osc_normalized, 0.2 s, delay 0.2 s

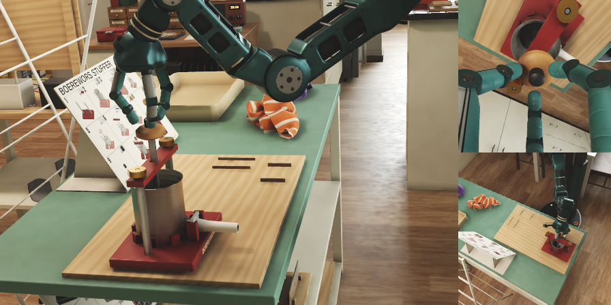R 481 384 278, 1 0 -100, -95 -31 -1, 37, tips 0 -26 152, 24 14 152, -24 14 152. Base. Camera -261 1348 629, 48 -81 -34, -87 -48 -8

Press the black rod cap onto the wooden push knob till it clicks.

[-0.006, 0.001, 0.225, 0.000, 0.000, 0.000, 0.46, 0.000, 0.000, 0.000, 0.000, 0.000, 0.000, 0.000, 0.000, 0.000, 0.000, 0.000, 0.000]
